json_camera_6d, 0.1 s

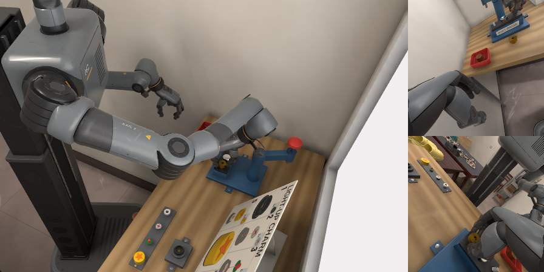R 66 93 1115, -6 70 71, -99 -14 5, 24, tips 17 27 124, 25 67 125, 6 67 124, -13 41 66. L -146 -89 1325, -17 70 69, -98 -7 -17, 40, tips 17 -18 123, 26 -75 124, 6 -75 125, -13 -40 67. Base. Camera 932, 6 -70 -71
{"right": {"position": [0.066, 0.093, 1.115], "rotation": [-0.133, 0.702, -0.699, -0.989, -0.138, 0.050], "gripper": 0.024, "thumb": [0.017, 0.027, 0.124], "index": [0.025, 0.067, 0.125], "middle": [0.006, 0.067, 0.124], "ring": [-0.013, 0.041, 0.066]}, "left": {"position": [-0.146, -0.089, 1.325], "rotation": [0.070, 0.709, -0.701, -0.983, -0.069, -0.168], "gripper": 0.040, "thumb": [0.017, -0.018, 0.123], "index": [0.026, -0.075, 0.124], "middle": [0.006, -0.075, 0.125], "ring": [-0.013, -0.040, 0.067]}, "base": [0.000, 0.000, 0.000]}

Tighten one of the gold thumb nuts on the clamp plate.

{"right": {"position": [0.066, 0.094, 1.116], "rotation": [-0.134, 0.702, -0.699, -0.989, -0.138, 0.050], "gripper": 0.017, "thumb": [0.017, 0.029, 0.124], "index": [0.024, 0.062, 0.125], "middle": [0.006, 0.063, 0.124], "ring": [-0.013, 0.041, 0.066]}, "left": {"position": [-0.146, -0.089, 1.325], "rotation": [0.070, 0.710, -0.701, -0.983, -0.069, -0.168], "gripper": 0.041, "thumb": [0.017, -0.018, 0.123], "index": [0.026, -0.075, 0.124], "middle": [0.006, -0.075, 0.125], "ring": [-0.013, -0.040, 0.066]}, "base": [0.000, 0.000, 0.000]}
